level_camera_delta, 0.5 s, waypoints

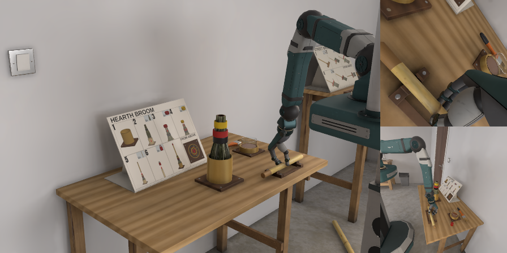R 390 688 1667, 38 91 -18, -65 40 64, 17, tips 15 28 125, 21 60 126, 4 61 125. Base. Camera 719, 0 30 95, 100 0 0

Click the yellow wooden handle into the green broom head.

R492455498505496501485t502520494i499487495m500494498
